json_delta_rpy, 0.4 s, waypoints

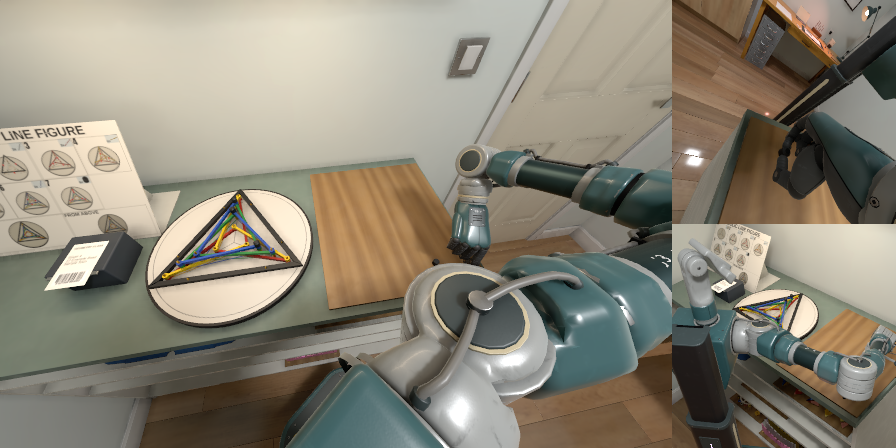R 89 -482 39, -3 4 -100, -63 77 5, 3, tips 18 33 106, 19 59 108, 6 45 63, -10 42 57, -22 42 51. Base. Head -45 51. Camera 103 -59 521, 45 -44 -78, -71 -71 0

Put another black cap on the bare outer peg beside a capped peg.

{"arm": {"position": {"x": 30.5, "y": 29.7, "z": 6.9}, "grip": 0.00, "thumb": {"thumb_x": 0.2, "thumb_y": 2.8, "thumb_z": -1.5}, "index": {"index_x": 0.7, "index_y": -4.5, "index_z": -2.1}, "middle": {"middle_x": 0.0, "middle_y": -0.2, "middle_z": 0.0}, "ring": {"ring_x": -0.3, "ring_y": 0.0, "ring_z": 0.0}, "little": {"little_x": 0.1, "little_y": -0.1, "little_z": -0.7}}, "base": {"forward": 0.0, "left": 0.1, "turn_left": 0.0}, "head": {"pan": 0.1, "tilt": 0.0}}
